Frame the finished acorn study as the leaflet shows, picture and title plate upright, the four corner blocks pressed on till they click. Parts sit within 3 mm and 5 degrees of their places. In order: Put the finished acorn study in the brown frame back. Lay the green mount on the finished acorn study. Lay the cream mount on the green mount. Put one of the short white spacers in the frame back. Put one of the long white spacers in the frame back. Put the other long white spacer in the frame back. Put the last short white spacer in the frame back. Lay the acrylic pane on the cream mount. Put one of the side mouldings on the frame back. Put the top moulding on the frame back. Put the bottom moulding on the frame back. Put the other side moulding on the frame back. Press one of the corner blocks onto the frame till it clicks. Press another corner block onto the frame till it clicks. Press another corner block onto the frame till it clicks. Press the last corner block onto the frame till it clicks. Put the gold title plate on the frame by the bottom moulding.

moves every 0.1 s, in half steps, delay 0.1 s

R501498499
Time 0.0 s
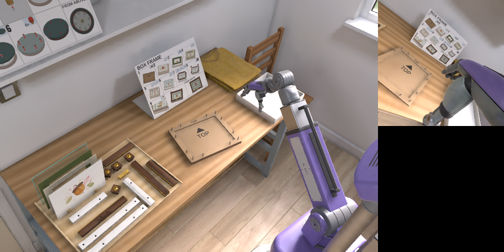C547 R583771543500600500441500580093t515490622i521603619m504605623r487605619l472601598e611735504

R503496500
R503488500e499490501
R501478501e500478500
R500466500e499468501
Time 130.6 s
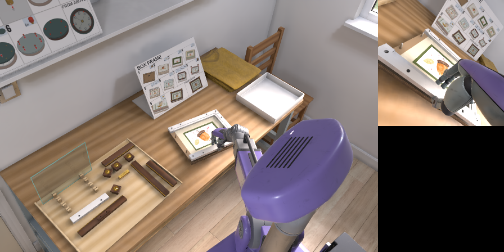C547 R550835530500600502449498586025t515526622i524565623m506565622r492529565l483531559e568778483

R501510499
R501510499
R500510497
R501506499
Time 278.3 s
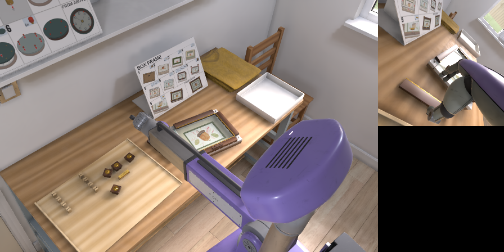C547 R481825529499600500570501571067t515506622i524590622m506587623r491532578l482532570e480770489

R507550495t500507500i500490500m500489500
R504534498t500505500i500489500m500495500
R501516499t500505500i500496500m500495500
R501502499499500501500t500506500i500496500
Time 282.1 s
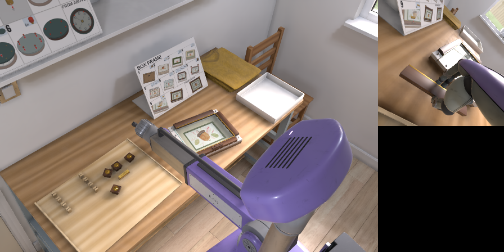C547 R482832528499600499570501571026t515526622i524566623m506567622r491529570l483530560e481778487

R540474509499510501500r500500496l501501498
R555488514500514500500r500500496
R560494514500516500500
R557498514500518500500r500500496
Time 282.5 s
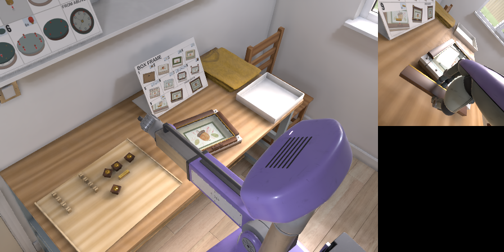C547 R490828531499600499575502566026t515526622i524566623m506567622r492529566l484531557e486773490

R560498514500518500500
R560498514500516500500
R560498514500516500500
R549504511500514500500
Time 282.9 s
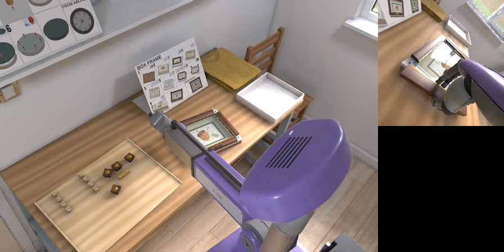C547 R502828534498600499583502556026t515526622i524566623m506567622r492529565l484531556e494773494

R533512508500510500500
R517514505
R507508501
hold
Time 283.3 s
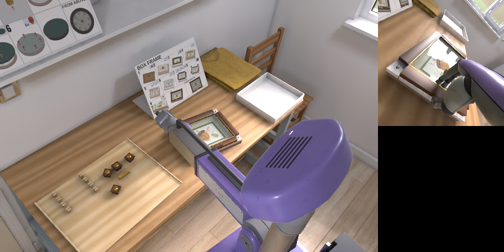C547 R508830535498600499586502551026t515526622i524566623m506567622r492529565l484531556e499774497

hold
hold
R503498500503502500500
R504500501504506498500
R504502501504506498500
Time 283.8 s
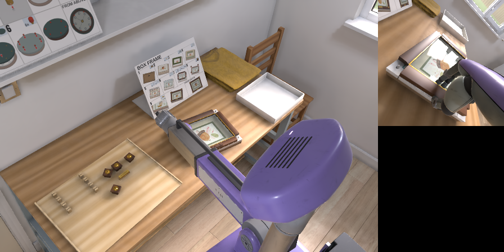C547 R508830535498600500586502551026t515526622i524566623m506567622r492529565l484531556e499775497

R503506500
R501508499
R501508499
R503508500
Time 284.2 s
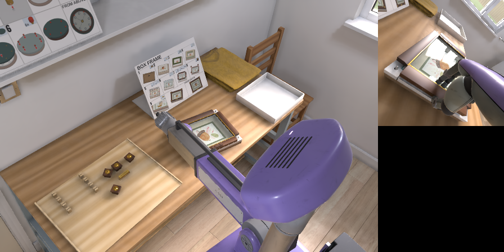C547 R508832536499600502588500548026t515526622i524566623m506567622r492529565l484531556e499777497

R503508500
R501508499
R501508499t503513497m500496499l500500501
R501506499
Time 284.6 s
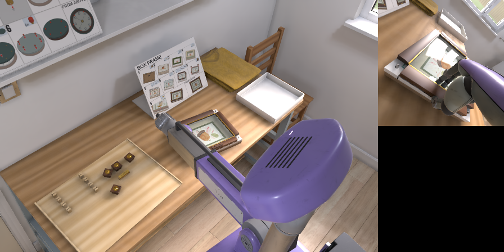C547 R508834536499600502588500548026t515526622i524566623m506567622r492529565l484531556e499778497

hold
R501502499
hold
hold
R501498499
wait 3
R503500500t501507498i499495499m500497499r500500499
Rt500501500i500499500m500499500r500500499l500500501
R503502500t500499500i500501500m500501500r500500499l500500499
Rr499500500l501500500
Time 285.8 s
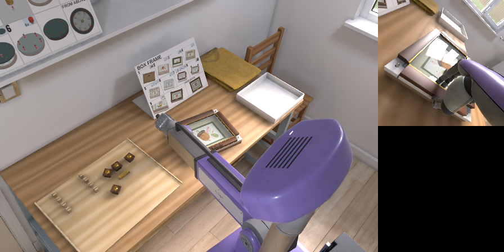C547 R508835536499600502587500548028t515525622i524567623m507567623r492529565l483531556e499779497

Rt500499500i500501500m500502500r499500500l501500500
R501500499i500501500r500500501l500500501
Rt500496500i500504500m500506501r501500500
Rt500493500i500509500m500511501r500500503l500501504
Rt500493500i500510500m500514501r500500505l500500505
Rt500496500m500514500r499502509l500500509
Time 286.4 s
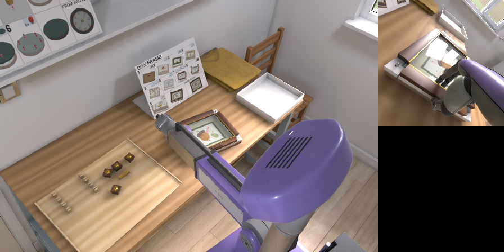C547 R508835535499600502588500548035t515521622i524571623m507571622r492529566l483531557e499779497

Rm499510500l500499508
Rm499506500r500502506l500501507
Rr500501503l500502505
Rm500501500r500501502l500502504
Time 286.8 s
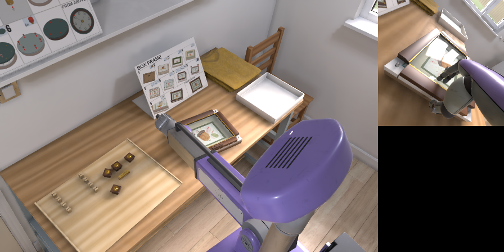C547 R508835535499600502588500548049t515517622i524578623m506583622r491530575l482530566e499779497

Rm500500501
R501498499m500499501
R501490499m501498501
R501472499m501497500l500500501
R493452499m500496500
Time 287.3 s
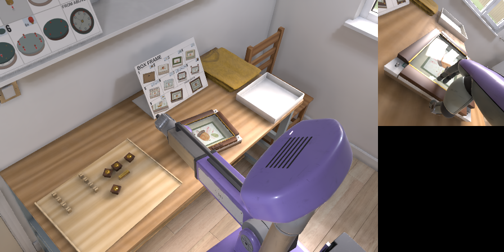C547 R508834535499600502588500548049t515517622i524579623m506583623r491532578l482532570e499779497

R474432496500496500500
R443432489500492500500
R407458478500486500500m500499500
R379486470499482499500
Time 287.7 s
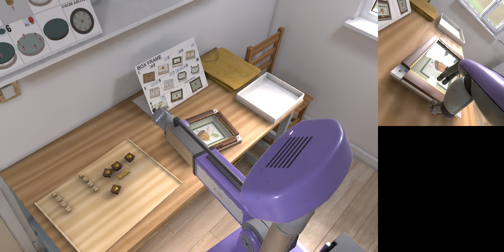C547 R502823534499600502586500551047t515517622i524579623m506579623r491532578l482532570e495769495

R370496465499480499500
R373498459500480500500
R374498452499482501500
R377498446499482501500
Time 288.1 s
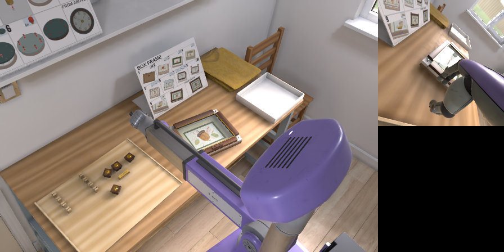C547 R477821527500600501579499561047t515517622i524579623m506579623r491532578l482532570e474768488

R379498443499482501500
R389506444499482501500
R414520453499486501500
R446532468499490501500
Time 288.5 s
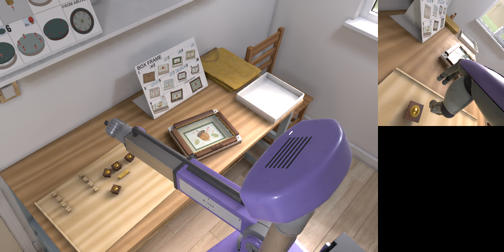C547 R452821516500600500571500571047t515517622i524579623m506579623r491532578l482532570e454768477

R475538483
R496532496
R503518500
hold
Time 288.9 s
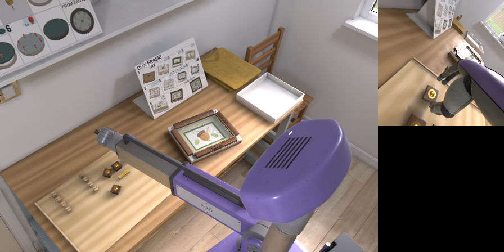C547 R445829511500600500568500574047t515517622i524579623m506579623r491532578l482532570e448774473

hold
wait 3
R504496501
hold
hold
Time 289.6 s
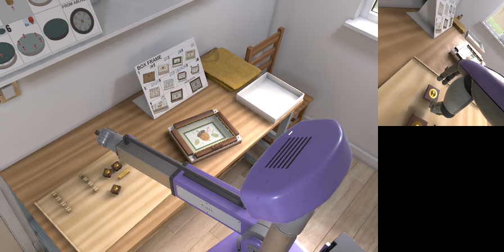C547 R445829512500600500568500574047t515517622i524579623m506579623r491532578l482532570e449775473

hold
R504502498500494500500
R504508498500490500500
R507512498501486501500
R507518498501486501500
